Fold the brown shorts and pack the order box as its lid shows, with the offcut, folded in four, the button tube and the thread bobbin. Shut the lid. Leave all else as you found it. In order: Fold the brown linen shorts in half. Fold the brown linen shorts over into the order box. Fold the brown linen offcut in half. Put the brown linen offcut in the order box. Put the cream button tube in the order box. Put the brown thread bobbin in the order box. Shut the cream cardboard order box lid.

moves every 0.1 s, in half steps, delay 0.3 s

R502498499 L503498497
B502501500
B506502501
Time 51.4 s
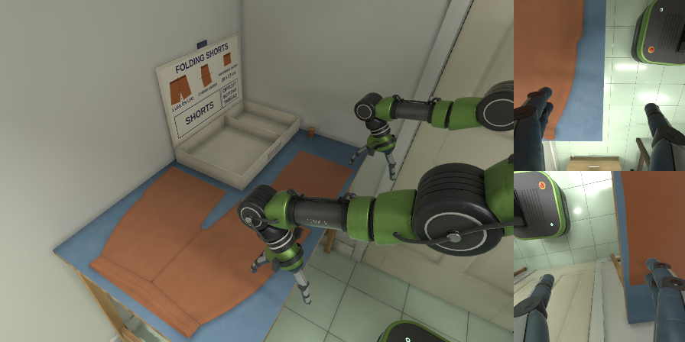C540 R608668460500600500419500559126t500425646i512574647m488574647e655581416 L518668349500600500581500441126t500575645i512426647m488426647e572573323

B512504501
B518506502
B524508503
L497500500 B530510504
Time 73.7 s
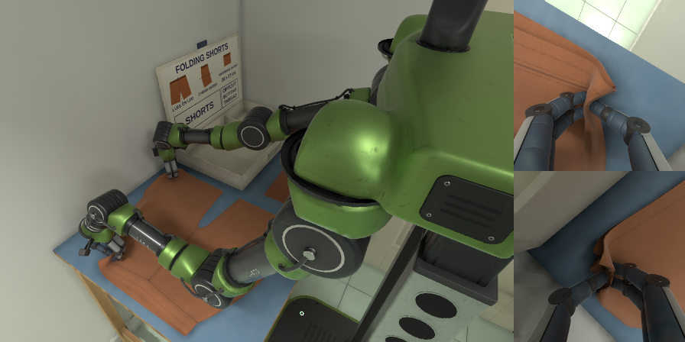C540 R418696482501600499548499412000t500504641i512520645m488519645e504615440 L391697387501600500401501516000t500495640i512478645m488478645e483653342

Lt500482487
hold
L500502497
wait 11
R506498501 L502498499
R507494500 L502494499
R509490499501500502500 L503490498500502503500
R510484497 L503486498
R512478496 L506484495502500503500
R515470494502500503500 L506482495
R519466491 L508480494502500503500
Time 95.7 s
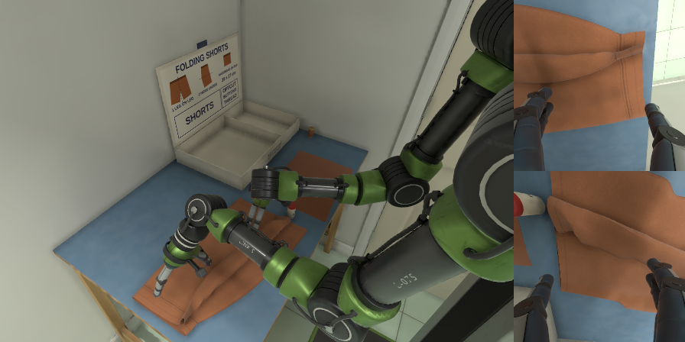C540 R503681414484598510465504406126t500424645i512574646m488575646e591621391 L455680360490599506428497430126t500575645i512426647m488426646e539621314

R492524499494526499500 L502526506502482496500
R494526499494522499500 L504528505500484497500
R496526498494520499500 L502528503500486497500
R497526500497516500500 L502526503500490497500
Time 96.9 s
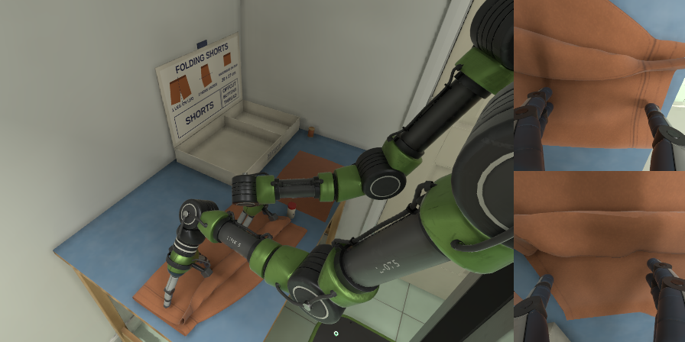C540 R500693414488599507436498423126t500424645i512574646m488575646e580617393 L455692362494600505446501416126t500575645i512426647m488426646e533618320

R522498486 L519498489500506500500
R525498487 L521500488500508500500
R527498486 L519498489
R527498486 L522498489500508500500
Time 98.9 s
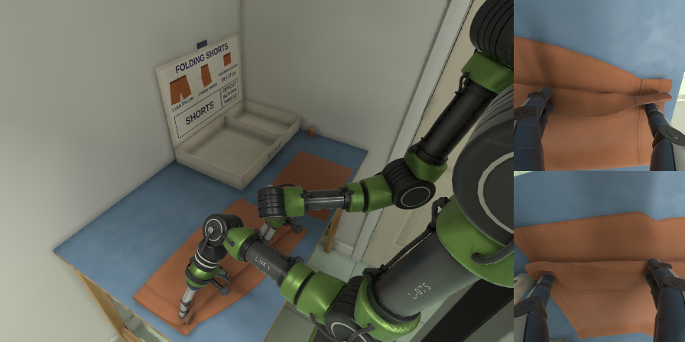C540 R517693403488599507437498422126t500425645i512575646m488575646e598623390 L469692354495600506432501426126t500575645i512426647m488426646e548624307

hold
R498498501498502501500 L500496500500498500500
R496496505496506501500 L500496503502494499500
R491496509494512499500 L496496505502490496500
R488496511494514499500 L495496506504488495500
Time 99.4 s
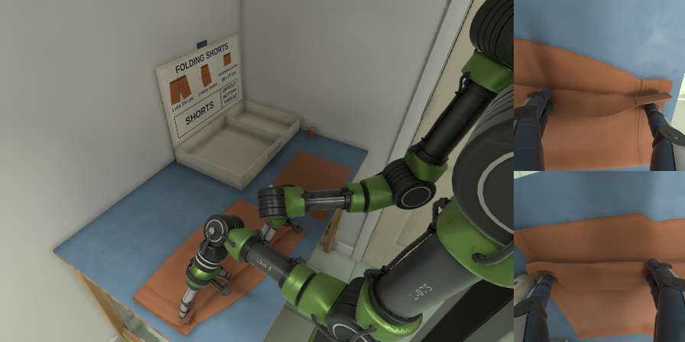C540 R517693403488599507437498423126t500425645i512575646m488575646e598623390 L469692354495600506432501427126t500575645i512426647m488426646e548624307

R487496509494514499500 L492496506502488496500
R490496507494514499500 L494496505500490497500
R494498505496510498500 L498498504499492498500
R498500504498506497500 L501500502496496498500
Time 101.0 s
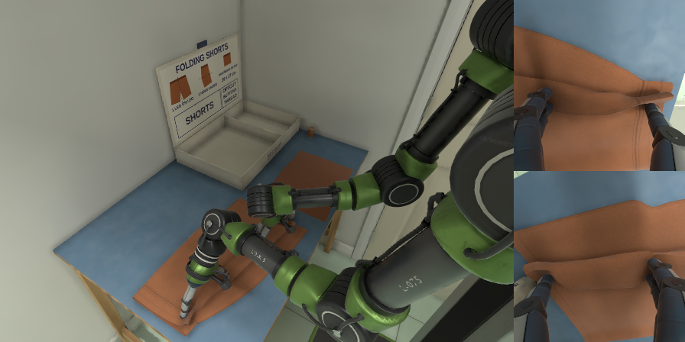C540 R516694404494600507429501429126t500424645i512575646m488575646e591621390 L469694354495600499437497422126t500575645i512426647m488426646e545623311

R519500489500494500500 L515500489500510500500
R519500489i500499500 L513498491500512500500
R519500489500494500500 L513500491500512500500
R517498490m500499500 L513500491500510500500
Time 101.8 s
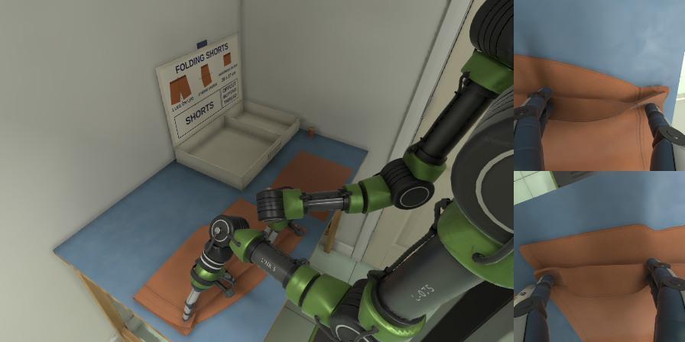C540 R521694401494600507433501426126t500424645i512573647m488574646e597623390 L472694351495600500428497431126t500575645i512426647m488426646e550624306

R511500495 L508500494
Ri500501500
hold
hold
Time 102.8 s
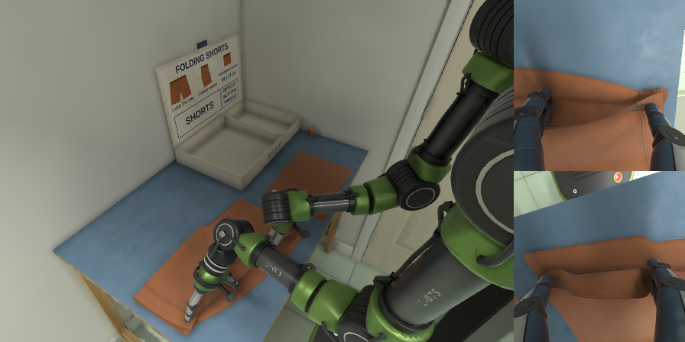C540 R523694399493600506435500424126t500425645i512574647m488574646e600623390 L474694350496600500425497434126t500575645i512426647m488426646e553624304

R500470507500498503500t500510500i500490500m500495500 L498472504506496498500
R499472508500498503500t500504500i500496500m500495500 L498474504506494498500
R494478509t500504500i500496500m500496500 L495478506506494498500
R490482510500500503500t500506500i500496500m500495500 L494482509504492499500
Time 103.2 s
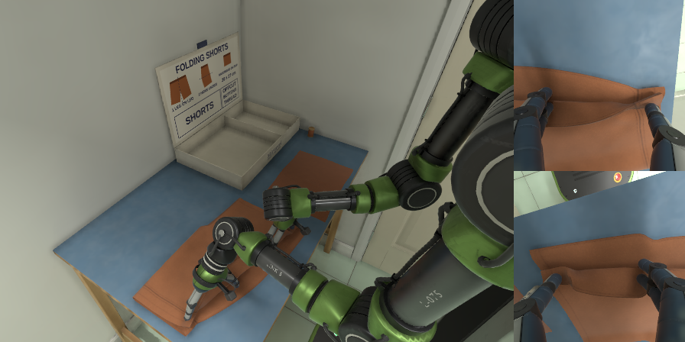C540 R523690400492600506435499424102t500440646i512560647m488558647e602624390 L474690350496600503425499434126t500575645i512426647m488426646e553624303

R477488512498504501500t500519500i500485501m500486501 L491488514503490500500
R465492516497506502500t500503500i500498500m500497500 L484492519503486500500
R447496519497512502500t500496500m500502500 L474496526503484500500
R436496521497514502500i500506499 L467496529503480500500
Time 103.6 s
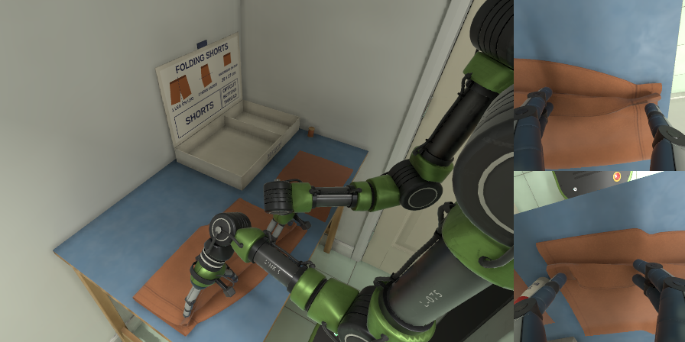C540 R522687402491599505436498423090t500447646i512554647m488553647e601623390 L473687352497600506428502431126t500575645i512426647m488426646e552624304

R437498519498516501500 L468498528502482499500
R446498517498512501500 L473498524503484500500
R464502509500508500500 L483500517501490502500
R479506505 L491504511500494503500
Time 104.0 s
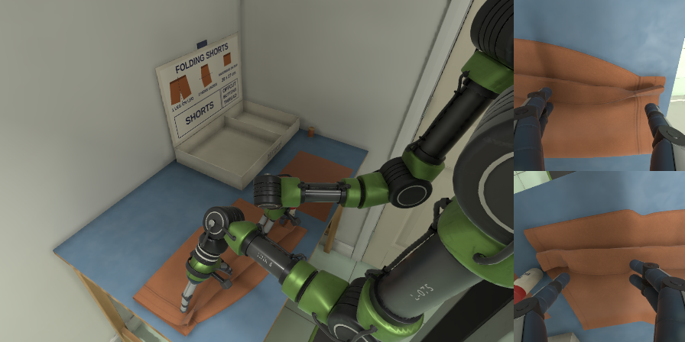C540 R513686405490599504431496428088t500447646i512552647m488552647e591621391 L469686356496600507435503424126t500575645i512426647m488426646e546623309

R491514501 L497512510496498505500
R494520502503500500500 L497518507495498506500
R496526501 L499522506493498507500
R497528500503498498500 L499524506492498506500
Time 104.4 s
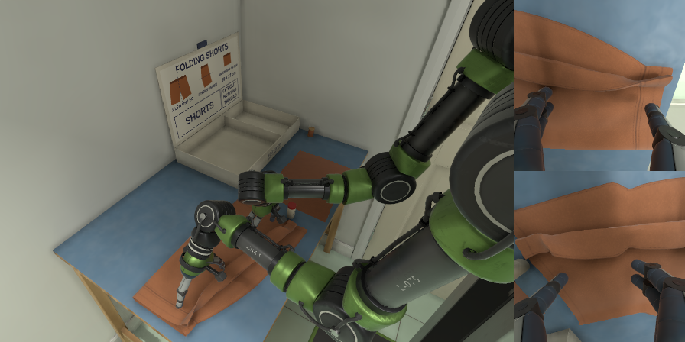C540 R507687407491599504428496431090t500446646i512553647m488553647e585619391 L465687359495600507439503421126t500575645i512426647m488426646e543622312

R497528500 L500522503494500505500
R500524500502496499500 L501520502494500505500
R506516498 L506514498496502505500
R511508495 L509506496497504502500
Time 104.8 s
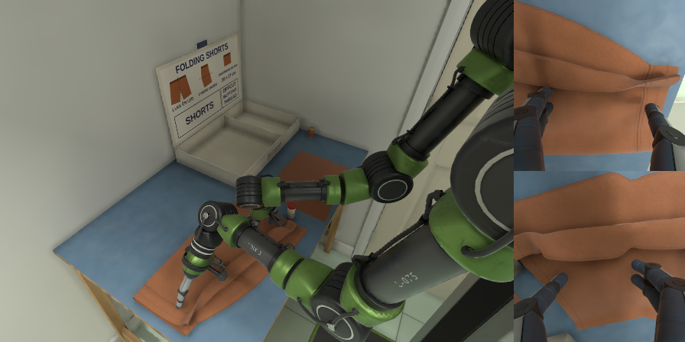C540 R506691407491599506428498431090t500446646i512553647m488553647e582618391 L465691360492600503440497420126t500575645i512426647m488426646e542622314

R516502491501498502500 L513502493500506500500
R517500490 L511498492500506500500
R519498489500498500500 L513500491500506500500
R519498489500496500500 L513498491500508500500
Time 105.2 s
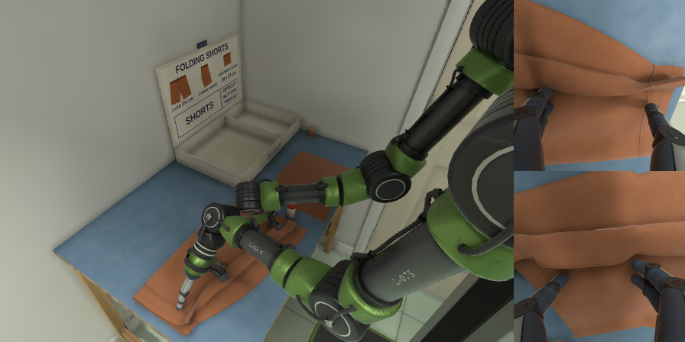C540 R506694407492599506429498430090t500446646i512553647m488553647e583618391 L465693360490599501439494421126t500575645i512426646m488426646e543622314

R521498488 L515498489500508500500
R522500486500496500500 L515498489500510500500
R524498485 L516500488500510500500
R527500486500496500500 L516500488500510500500
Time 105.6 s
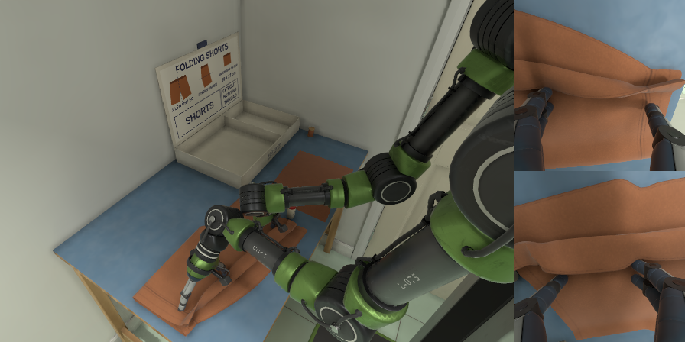C540 R509694405491599506430498428090t500446646i512553647m488553647e587620390 L467693358490599501436495423126t500575645i512426646m488426646e545623311

R527500486 L518500487500510500500
R527500486500496500500 L518498487500510500500
R527498483 L518498487500510500500
R527498483500496500500 L519500486500510500500
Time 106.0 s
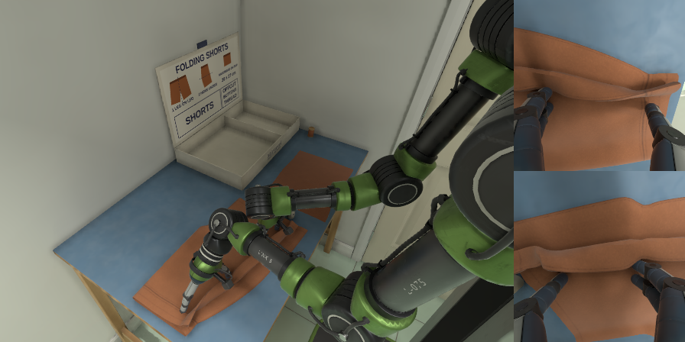C540 R513694402491599506432498427090t500446646i512553647m488553647e591621390 L469693356490600502432495427126t500575645i512426646m488426646e548623308

R527498483500496500500 L519500489500510500500
R528500484500496500500 L521500488500512500500
R527500486500496500500 L518498487502512499500
R527500486500496500500 L518498487502510499500
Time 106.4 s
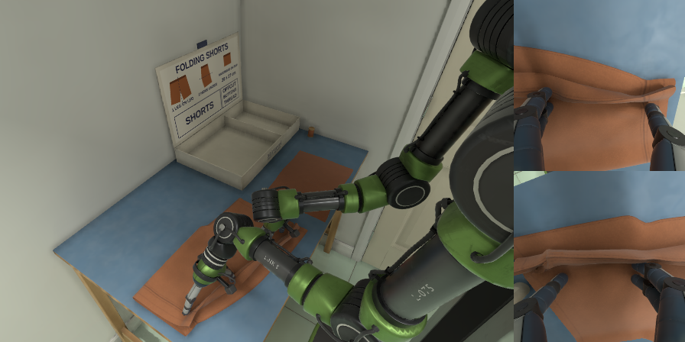C540 R517694400491599506433499426090t500446646i512553647m488553647e596622390 L472693354491600502428495431126t500575645i512426646m488426646e552624305

R525498484500496500500 L518500487500510500500
R525498484 L516500488500510500500
R525500484500496500500 L518500487500510500500
R524500485 L516500488500510500500
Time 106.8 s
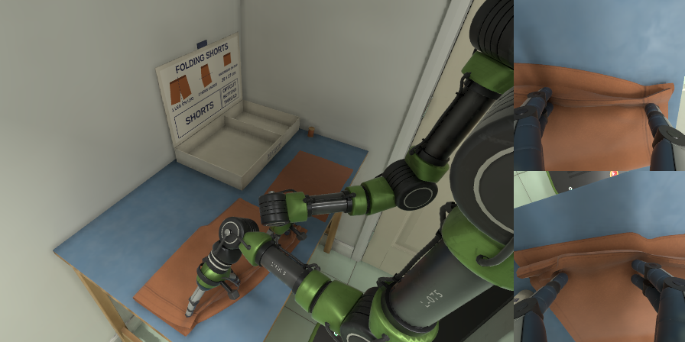C540 R521694397491599506435499424090t500446646i512553647m488553647e600623389 L475693352491600504423496436126t500575645i512426646m488426646e555625302

R525500487 L516498488500510500500
R523500488500498500500 L515498489500508500500
R521500488t500500499 L513498491500508500500
R519498489500496500500 L513500493500508500500
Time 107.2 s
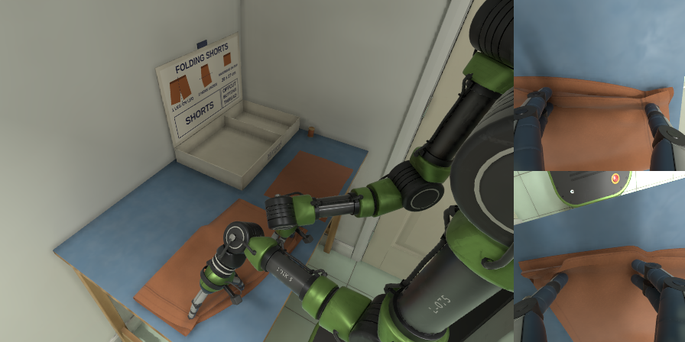C540 R525694394491599506436499423090t500446646i512553647m488553647e604624389 L477693350492600504420496441126t500575645i512426646m488426646e558625299

R517498490 L513500493
R516500491i500499500 L513500493500506500500
R511500495
Rt500499500 L505498496
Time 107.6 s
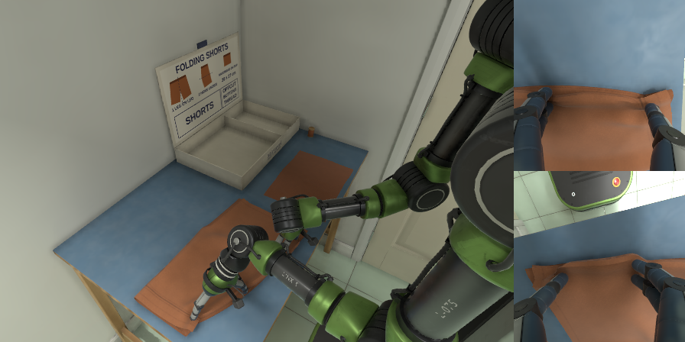C540 R528694393491599506437499422090t500446645i512554646m488553647e607624389 L479693349492600504417496444126t500575645i512426646m488426646e560625297

hold
hold
Ri500498501
hold
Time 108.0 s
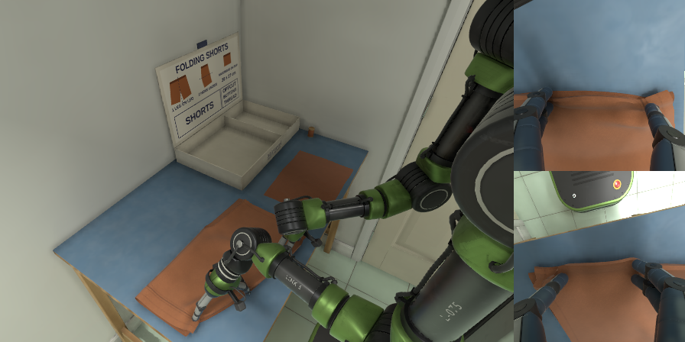C540 R530694392491599506438499422090t500446645i512554646m488553647e608624390 L481693348492600504416496446126t500575645i512426646m488426646e561625296

R502496499t500506500i500494500m500496499 L502496499t500491500i500509500m500509500
R502490499501500502500i500496500m500496500 L502490499t500487500i500512500m500513500
R500482500504500505500i500496500m500495500 L500484497500498500500t500488500i500512500m500512500
R498478501503502508500i500499500m500499500 L500480497t500489500i500511500m500511500
R497474502505502511500t500513500i500490500m500490500 L501476494500496500500t500488500i500511500m500512500
R495470504507504513500t500525497i500481499m500481499 L501474494500496500500t500488500i500511500m500512500
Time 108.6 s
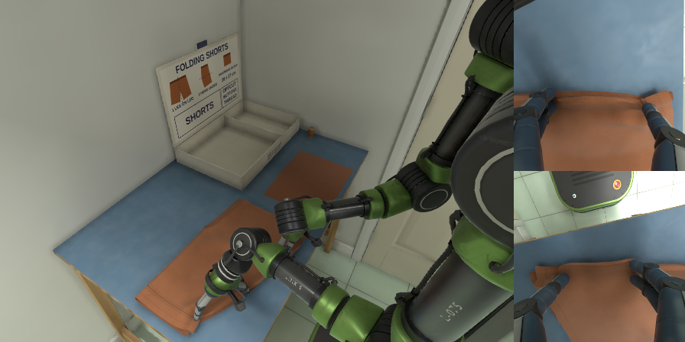C540 R530693392490599506438499422082t500451645i512549647m488550646e608624390 L480693348492600504416496446112t500565646i512436647m488436647e561625296

R491468504508504514500t500504500i500498500m500497500 L500470493500494500500t500489500i500511500m500511500
R487468507509506516500t500491501m500504500 L499470491500494500500t500488500i500509500m500509500
R484468509508508519500 L499468488500494500500t500498500i500502500m500503500
R483468510511510522500 L501466484500494500500t500494500i500505500m500505500
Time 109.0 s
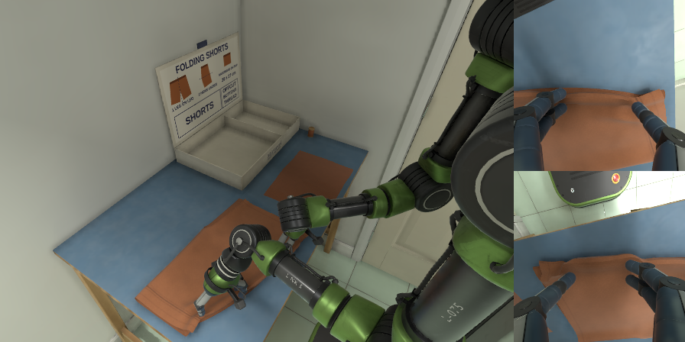C540 R529689392485598509437497423054t500467644i512538647m488538646e611625390 L480689347492600504417496444086t500552646i512448647m488450647e562625295

R478466514512514526500t500497500 L506464481502492499500t500502500i500501500m500499500
R471466518512516531500 L510462476502490499500t500501500i500501500
R466466522509520533500 L514464472500490497500
R465468523506524533500 L516468471499490498500m500499500
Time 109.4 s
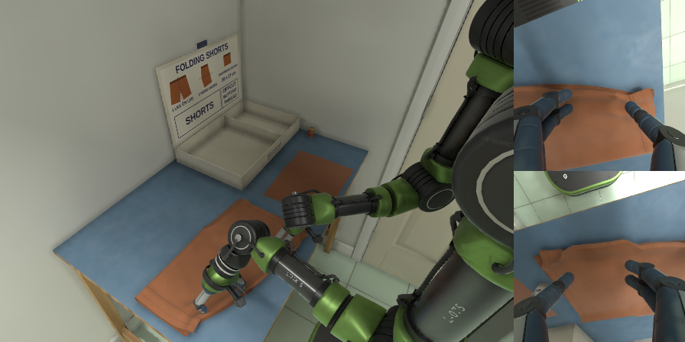C540 R526684394475596516434495425074t500454646i512545647m488545647e612625390 L480684345492600504419496441072t500545646i512455647m488456647e563625295

R465472523502526530500 L516476471498488497500
R465476520497528527500 L516482474499488498500
R467478519493530525500 L516486474499488498500
R467480516489532523500 L517488475499486498500
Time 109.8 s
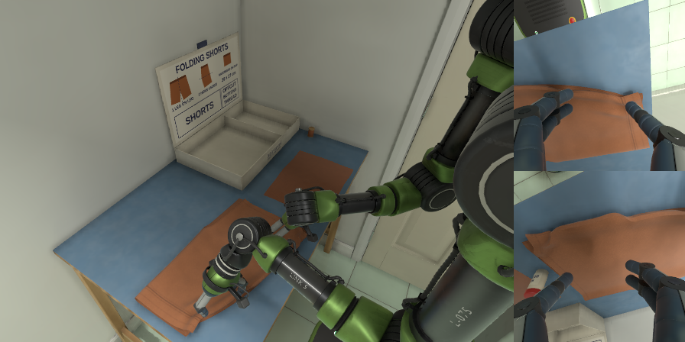C540 R520678398461589524427486433075t500453646i512545647m488545647e613625390 L482678341493600504422497437074t500546646i512455647m488455647e565625293

R469484515488534521500 L518490477499486498500
R471486514487534519500 L518492480500486497500
R472488513486532518500 L516494481500488497500
R475490510485530516500 L515498484499490498500
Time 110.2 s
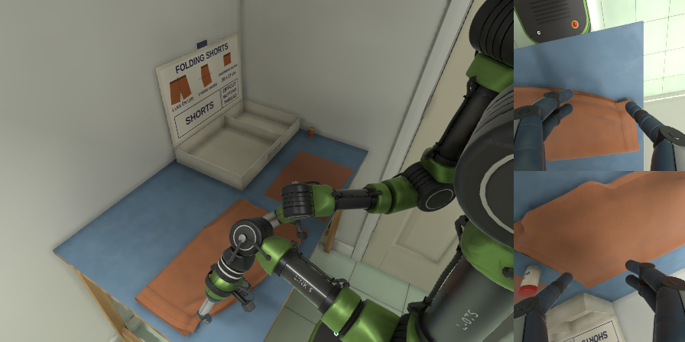C540 R513675401453583529419473448075t500453646i512545647m488545647e610625390 L484676336494600503428498431074t500546646i512455647m488455647e567624291

R483492507487522512500 L511498487500492500500
R491496504492514506500
L505498496500498500500
hold
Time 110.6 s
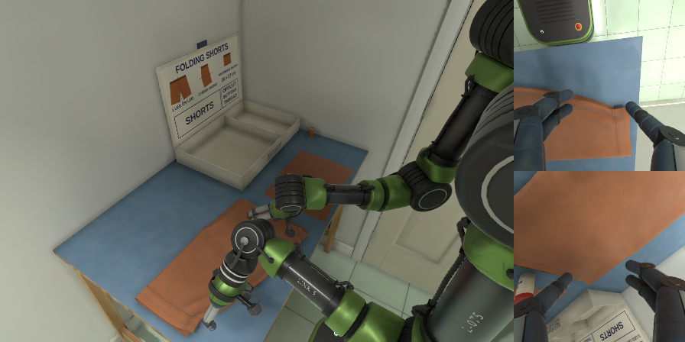C540 R509673403450581531415461466075t500453646i512545647m488545647e607624390 L487675333495600503432499426074t500546646i512455647m488455647e568624290

hold
hold
hold
B506495500
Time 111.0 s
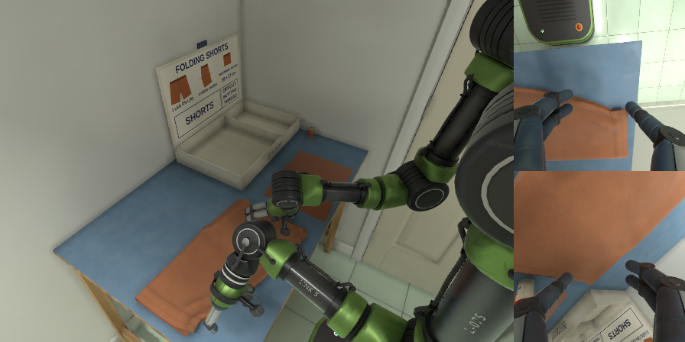C540 R508673404450581531414459471075t500453646i512545647m488545647e606624390 L487675333495600503433499425074t500546646i512455647m488455647e569624290

B516488500
B527479500
B536472500
B544465499
B548462499
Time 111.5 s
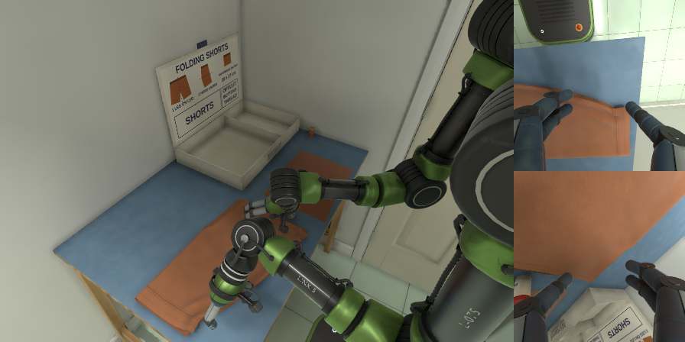C540 R506672409450581532414459470075t500453646i512545647m488545647e603624397 L485675338495600503433499425074t500546646i512455647m488455647e566624297

B549461499
B547463500
B543467500
R504496495 B536472500
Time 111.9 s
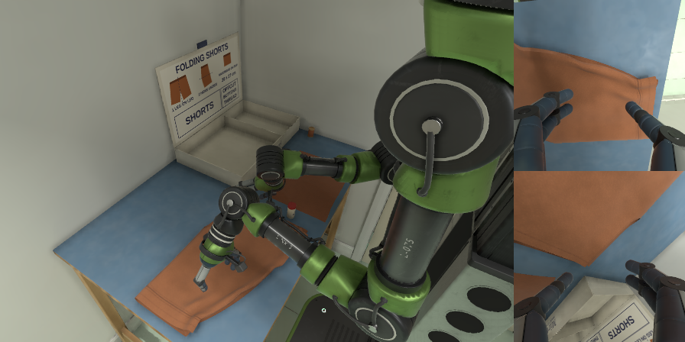C540 R496673435450581531414459471075t500453646i512545647m488545647e595624421 L476675364495600503433498426074t500546646i512455647m488455647e557624321

B527479500
B516488500
hold
hold
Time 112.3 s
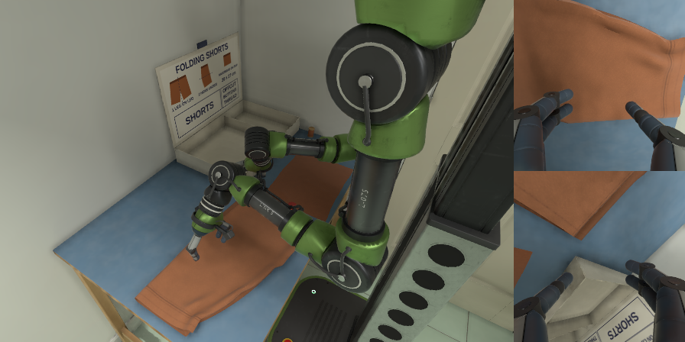C540 R489673454450581531414459471075t500453646i512545647m488545647e588624439 L469675383495600502433498426074t500546646i512455647m488455647e551624339

hold
hold
hold
hold
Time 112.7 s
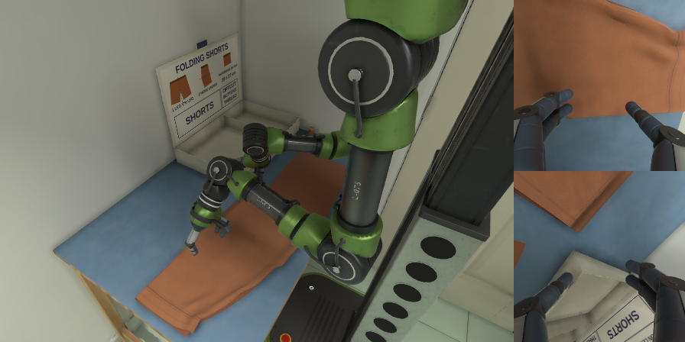C540 R489672454450581532414459470075t500453646i512545647m488545647e587624441 L469675383495600503433499426074t500546646i512455647m488455647e550624340

hold
hold
hold
hold
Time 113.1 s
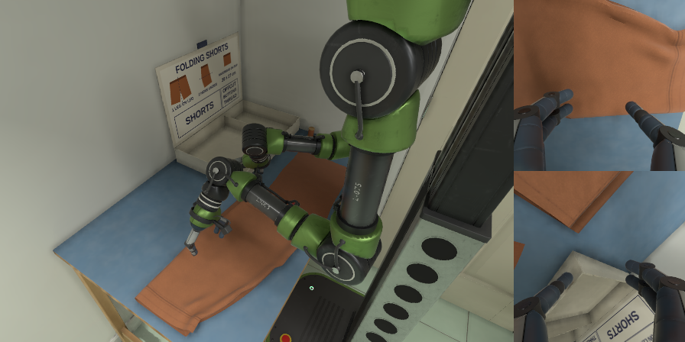C540 R489673455450581531414459471075t500453646i512545647m488545647e587624441 L468675384495600503433499426074t500546646i512455647m488455647e550624341

hold
hold
R499500498497506502500 L506500498
R495498496492512503500 L512498493
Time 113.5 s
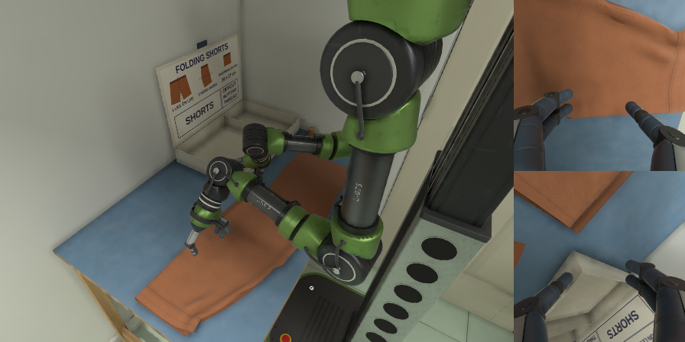C540 R489672454450581531414459471075t500453646i512545647m488545647e587624441 L468675383495600503433499426074t500546646i512455647m488455647e550624341

R492498493489516505500 L517498490500498500500
R491498491486518505500 L520498490
R490498490485522506500 L520500490
R487498489485524506500 L520500490499498498500
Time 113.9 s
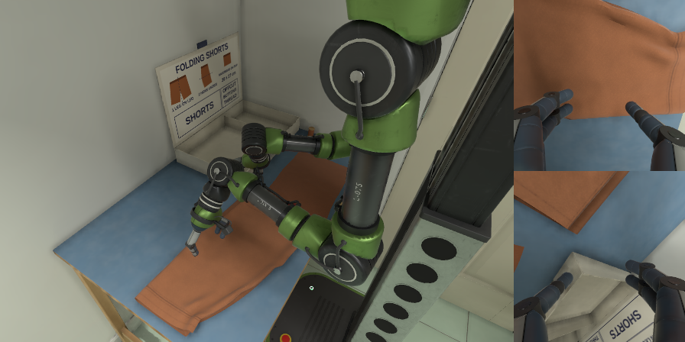C540 R488673454451581531413456476075t500453646i512545647m488545647e586624441 L469675383495600503433499425074t500546646i512455647m488455647e551624340

R487498489483526507500 L522500489
R486498488483526507500 L522500489499496498500
R485498486480526507500 L523500488
R484496485480528507500 L526500488502496499500
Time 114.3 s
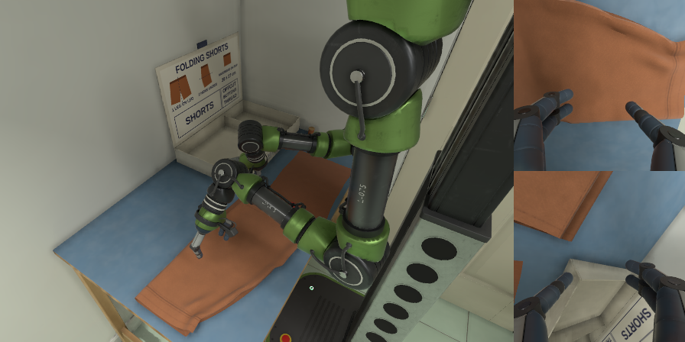C540 R486672452452582531413452492075t500453646i512545647m488545647e583624441 L473675381495600502434499425074t500546646i512455647m488455647e553624338

R484496482479530505500 L528502487
R483498480479532505500 L526502488500496500500
R484498477479532505500 L528502487
R481498477478532506500 L526500488499496498500
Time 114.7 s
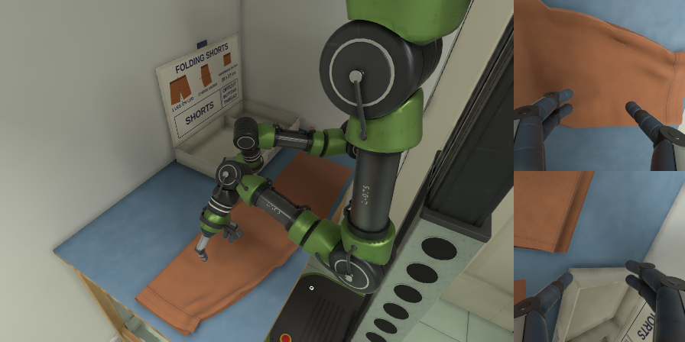C540 R483672450453583529415449511075t500453646i512545647m488545647e580623441 L476675379496600503436499423074t500546646i512455647m488455647e556623335

R482498476476534505500 L526500488
R483498473476536505500 L528502487
R482498471478536504500 L529502489499496498500
R480498470478536504500 L529502489
